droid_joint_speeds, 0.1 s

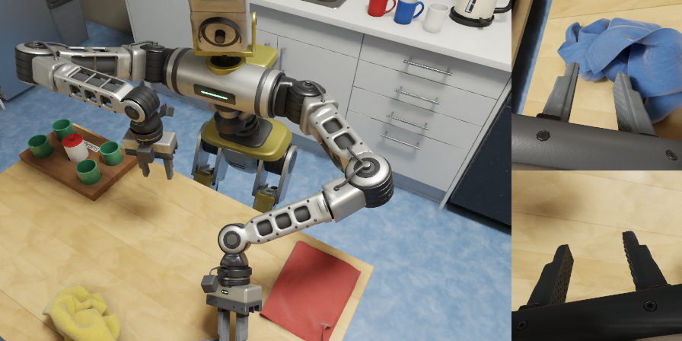R joints 113 29 -94 121 -69 86 -104, 313 -61 981, 0 0 -100, -25 97 0, 50. L joints 98 46 -115 103 -145 68 -123, 589 273 896, 73 29 -62, -10 -85 -52, 35. Torso joints 347. Base. Camera 832 422 1691, -64 -27 -72, -40 92 1

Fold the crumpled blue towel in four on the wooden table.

[0.00, 0.00, 0.00, 0.00, 0.00, 0.00, 0.00, 0.55, -0.12, -0.08, -0.02, -0.30, -0.04, -0.22, -0.04, 0.68, 0.000, 0.000, 0.000, 0.00]
